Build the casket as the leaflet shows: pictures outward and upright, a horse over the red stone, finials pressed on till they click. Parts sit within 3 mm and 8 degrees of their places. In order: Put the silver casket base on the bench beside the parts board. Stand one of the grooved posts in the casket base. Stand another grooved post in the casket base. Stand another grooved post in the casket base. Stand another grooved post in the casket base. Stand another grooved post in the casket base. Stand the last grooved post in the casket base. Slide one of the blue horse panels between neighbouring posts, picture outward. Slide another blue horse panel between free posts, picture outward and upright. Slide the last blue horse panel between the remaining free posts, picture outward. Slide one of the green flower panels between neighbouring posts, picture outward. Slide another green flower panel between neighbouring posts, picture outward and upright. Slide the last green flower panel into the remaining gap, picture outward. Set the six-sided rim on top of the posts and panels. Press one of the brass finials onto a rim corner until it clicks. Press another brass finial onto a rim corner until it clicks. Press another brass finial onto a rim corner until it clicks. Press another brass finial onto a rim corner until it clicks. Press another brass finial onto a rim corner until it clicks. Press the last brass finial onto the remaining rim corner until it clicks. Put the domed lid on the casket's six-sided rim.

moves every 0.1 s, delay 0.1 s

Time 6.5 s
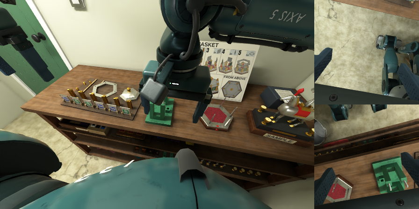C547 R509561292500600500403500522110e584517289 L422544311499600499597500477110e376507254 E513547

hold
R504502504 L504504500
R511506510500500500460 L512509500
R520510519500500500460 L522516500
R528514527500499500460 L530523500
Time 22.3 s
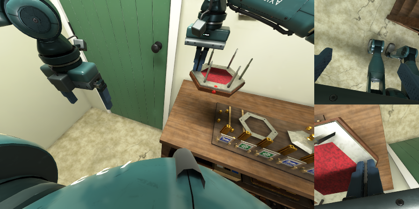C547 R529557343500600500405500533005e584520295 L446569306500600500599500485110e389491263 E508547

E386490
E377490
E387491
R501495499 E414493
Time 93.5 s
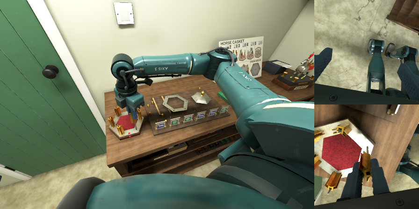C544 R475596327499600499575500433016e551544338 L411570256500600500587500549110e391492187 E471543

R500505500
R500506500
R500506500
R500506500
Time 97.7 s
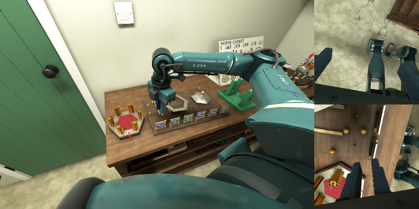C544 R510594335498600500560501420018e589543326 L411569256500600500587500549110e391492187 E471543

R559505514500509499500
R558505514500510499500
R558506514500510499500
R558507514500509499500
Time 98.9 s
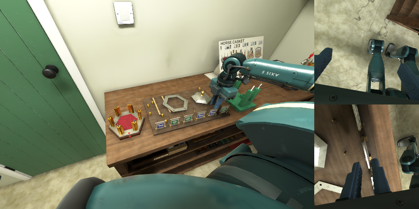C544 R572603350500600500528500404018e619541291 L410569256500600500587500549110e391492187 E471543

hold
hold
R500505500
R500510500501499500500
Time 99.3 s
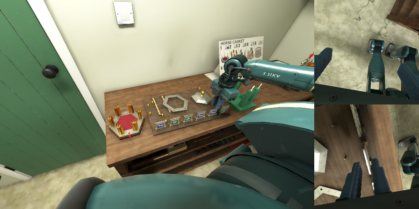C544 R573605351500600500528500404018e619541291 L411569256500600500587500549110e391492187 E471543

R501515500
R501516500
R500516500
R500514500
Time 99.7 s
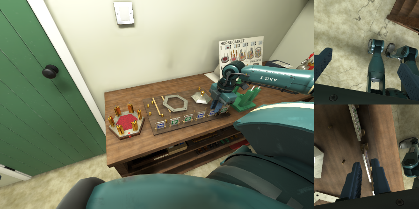C544 R573611351500600501529501404018e619541292 L410569256500600500587500549110e391492187 E471543

R500509500
hold
hold
R500500500500500500482
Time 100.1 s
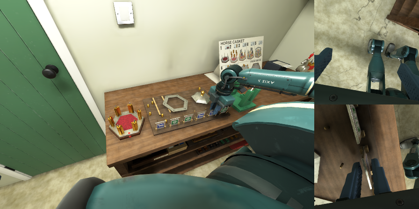C544 R573614351500600501529501404018e619541292 L410569256500600500587500549110e391492187 E471543

hold
hold
hold
hold
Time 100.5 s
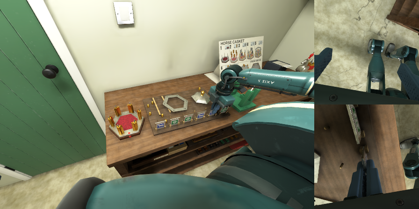C544 R573614351500600501529501404002e619541292 L410569256500600500587500549110e391492187 E471543

hold
R500490500
R499478500
R496465500500498500500
R490456500500494500500
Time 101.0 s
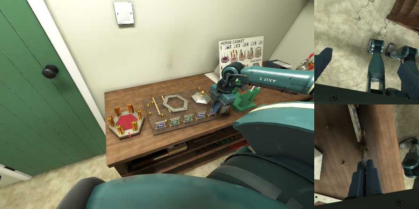C544 R573608351500600501529501404002e619540291 L410569256500600500587500549110e391492187 E471543

R479453500499487500500
R466455500499480500500
R455465500499474500500
R448474499500469500500
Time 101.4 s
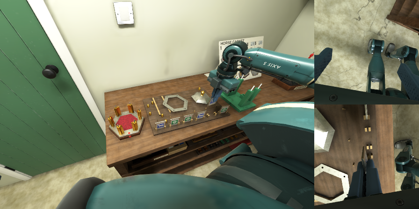C544 R563589351500600500549500413002e615541299 L410569256500600500587500549110e391492187 E471543

R443483499500466500500e472498539 Le499500500
R442490499499465500500
R442495500500465500500
R442500499500465501500
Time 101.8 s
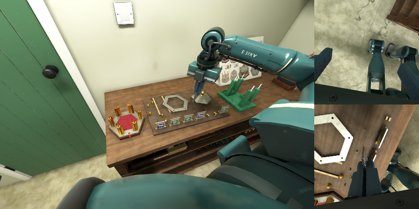C544 R536582350501600500588499453002e602541316 L410570256500600500587500549110e391492187 E471543

R442502499500466501500
R442504499499466501500
R442506499500465501500
R443506499500465501500
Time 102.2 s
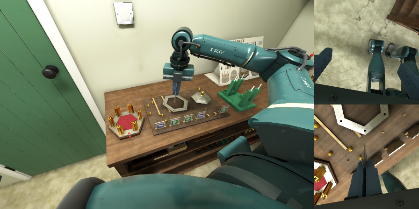C544 R515583350500600499600500495002e583541329 L411570256500600500587500549110e391492187 E471543

R443506499500466500500
R442507499500466500500
R444509499500467501500
R448510499500468501500
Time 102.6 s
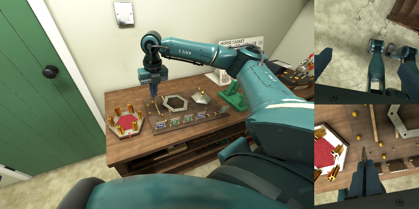C544 R491586349501600499590500544002e561542337 L411570256500600500587500549110e391492187 E471543

R455511499500472501500
R464512500500478501500
R479514500500487501500
R491515501501494500500
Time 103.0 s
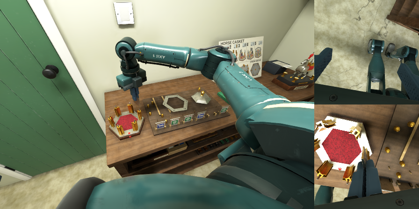C544 R473592349500600499567501574002e547544338 L411570256500600500587500549110e391492187 E471543

R498511501
hold
R500500500
hold
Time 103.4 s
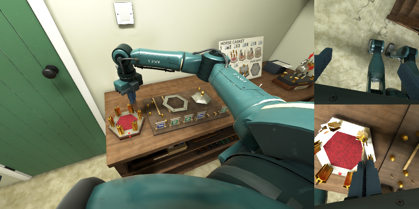C544 R472595349500600500566500576002e546545338 L410570256500600500587500549110e391492187 E471543

hold
R501501501500500501500
R501503502500500502500
R501505502500501502500
R500506501
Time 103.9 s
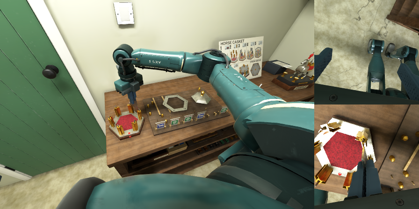C544 R472595350499600500566501575002e547546338 L410570256500600500587500549110e391492187 E471543

R500506500
R500506500
R500506500
R500506500
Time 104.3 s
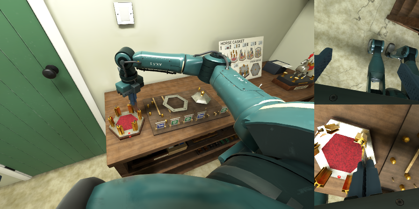C544 R472598350498600500566501575002e548547338 L411570256500600500587500549110e391492187 E471543

R500506500
R500506500
R500506500
R500506500
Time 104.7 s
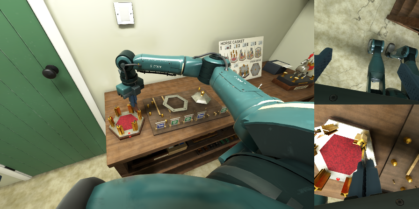C544 R472601350498600500566501575002e548549338 L410570256500600500587500549110e391492187 E471543

R500506500
R500505500
R499505499
R499506499
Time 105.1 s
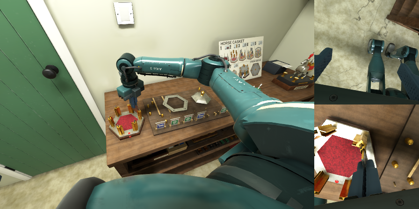C544 R472603350498600500566501575002e548550338 L410570256500600500587500549110e391492187 E471543

R500506500
R500506500
R500506500e500499500
R500506500
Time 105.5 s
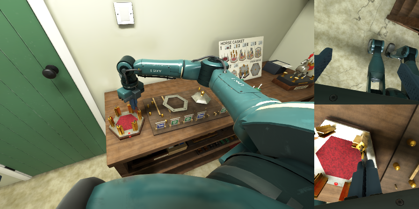C544 R472606350498600500566501575002e548550338 L410570256500600500587500549110e391492187 E471543

R500505500
R500506500
R500506500
R500506500
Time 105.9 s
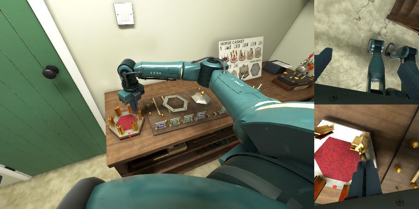C544 R472608350498600500566502575002e547551338 L410570256500600500587500549110e391492187 E471543

R500505500
R500505500
hold
hold
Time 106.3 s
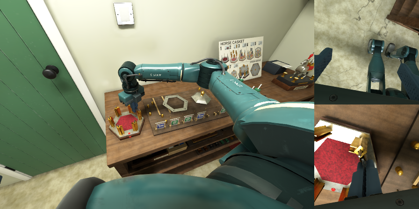C544 R472611350498600500566501575002e547552337 L411570256500600500587500549110e391492187 E471543

hold
R500500500500499500516
hold
R500500500500500500500
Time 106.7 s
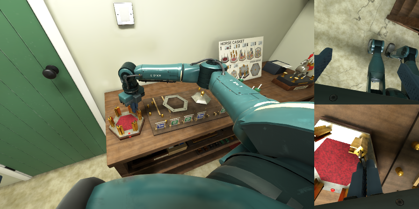C544 R472611350498600500566501576017e547552337 L411570256500600500587500549110e391492187 E471543

hold
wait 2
R500495500
R500485500
R501473499500499500500
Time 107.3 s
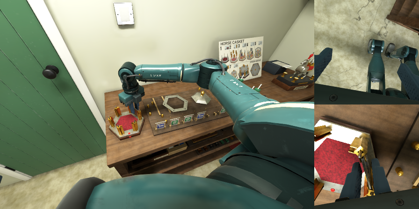C544 R472609350498600500566502575018e548551338 L411570256500600500587500549110e391492187 E471543

R503466498500497500500
R512470493500489500500
R524482486500478499500
R534494480500470499500
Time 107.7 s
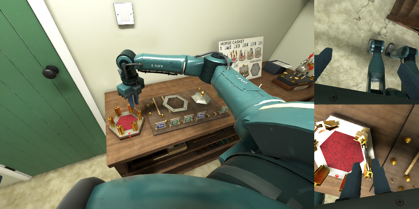C544 R475597347498600500557501582018e553546338 L411570256500600500587500549110e391492187 E471543

R538501478500466499500
R539505477500465499500
R539508477500465499500
R536510479499468499500
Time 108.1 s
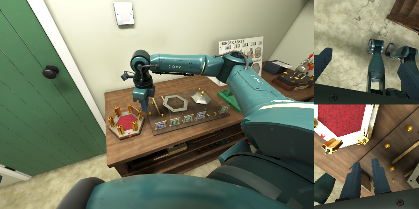C544 R491598338499600501512500599018e569547335 L410570256500600500587500549110e391492187 E471543

R531512482499472499500
R523514487500479499500
R515514492500487500500
R507511495500493500500
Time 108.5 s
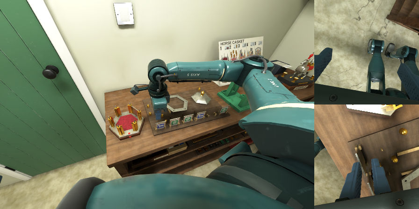C544 R503603331500600501475499597018e579549331 L410570256500600500587500549110e391492187 E471543

R502505498
hold
hold
hold
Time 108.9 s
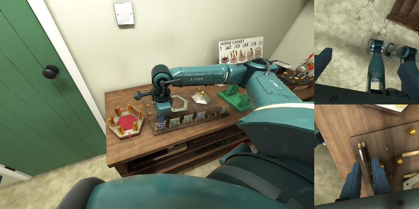C544 R504605331500600501471499596018e579549331 L411570256500600500587500549110e391492187 E471543

R501505498499500499500
R502510496
R502514497
R501516499
R500517500
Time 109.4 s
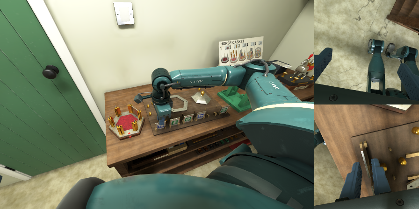C544 R504609330501600500471500596018e579551331 L411570256500600500587500549110e391492187 E471543

R500515500
R500509500
hold
hold
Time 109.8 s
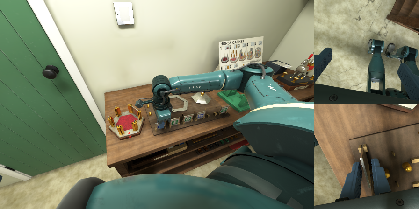C544 R504614330500600500472500596018e579553331 L410570256500600500587500549110e391492187 E471543

R500500499500500500482
hold
hold
hold
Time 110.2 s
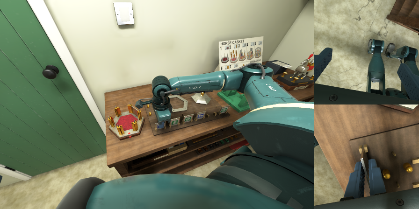C544 R504614329500600500471500596003e579553331 L411570256500600500587500549110e391492187 E471543

hold
hold
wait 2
R500491500e501493501
R500481500
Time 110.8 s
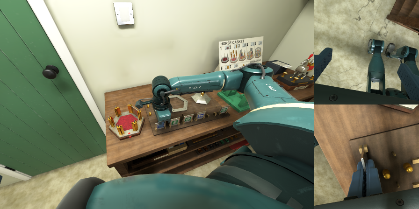C544 R504613329500600500471500596002e579552331 L411570256500600500587500549110e391492187 E471543

R496470500
R490464499
R478462496500499500500
R466464494
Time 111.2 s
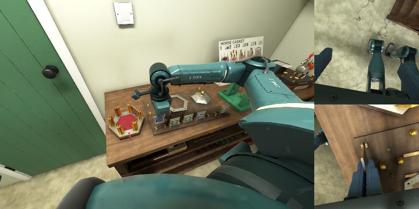C544 R498597328500600500471500596002e575546333 L410570256500600500587500549110e391492187 E471543

R457469493500499500500
R452476493500499500500
R450483492500498500500e449488507
R451490491
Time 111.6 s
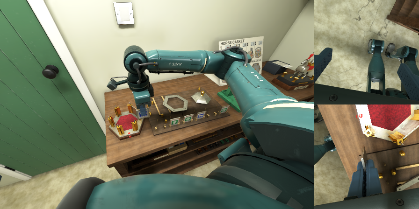C544 R481588326501600499469501595002e555542338 L410570256500600500587500549110e391492187 E471543

R458502493500499501500
R469513495500499501500
R484518498
R495517499
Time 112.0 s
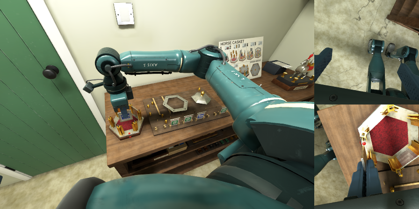C544 R467592323501600499468501595002e541543338 L411570256500600500587500549110e391492187 E471543

R500511500
hold
hold
hold
R500500501
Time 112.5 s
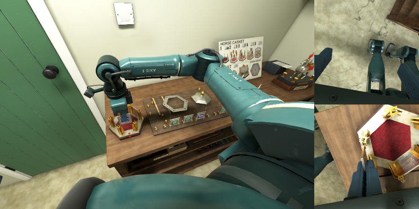C544 R467595323500600499468501595002e541545338 L411570256500600500587500549110e391492187 E471543

R500503502
R500505502
R500506501
R500505500
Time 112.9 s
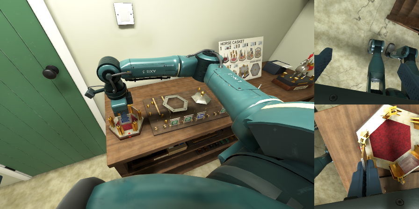C544 R467596324500600500468500595002e541545338 L411570256500600500587500549110e391492187 E471543

R500505500
R500506500
R500506500
R500506500
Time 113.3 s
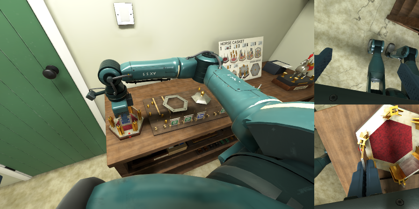C544 R467599324500600499468501595002e541547338 L411570256500600500587500549110e391492187 E471543

R500505500
R500505500
R500505500
R500506500
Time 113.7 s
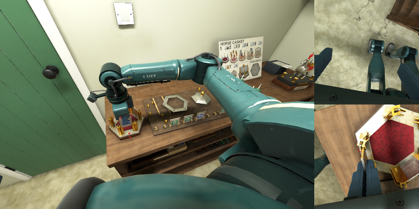C544 R467601324500600499468501595002e541548338 L411570256500600500587500549110e391492187 E471543

R500506500
R500506500
R500505500
R500505500
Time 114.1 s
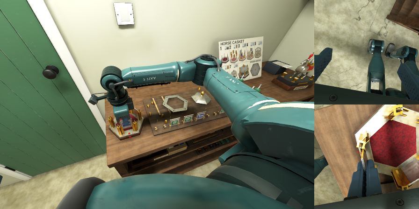C544 R467604324500600499468501595002e542549338 L411570256500600500587500549110e391492187 E471543

R500506500
R500506500
R500505500
R500505500
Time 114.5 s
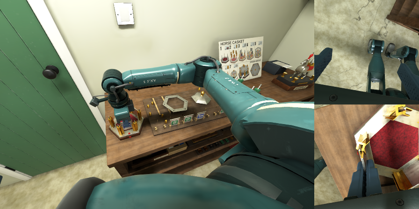C544 R467606324500600499468501595002e542550337 L411570256500600500587500549110e391492187 E471543

R500506500
R500506500
R500506500
R500505500
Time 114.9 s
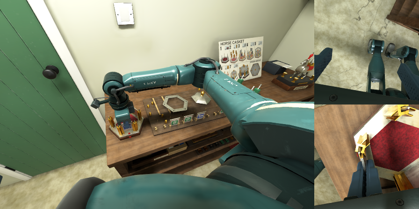C544 R467608324500600499468501595002e542551337 L411570256500600500587500549110e391492187 E471543

R500505500
R500505500
R500506500
R500505500
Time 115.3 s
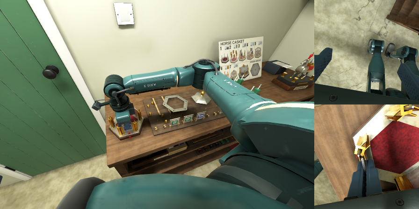C544 R467611324500600499468501595002e542552337 L411570256500600500587500549110e391492187 E471543

hold
hold
hold
R500500500500500500516
hold
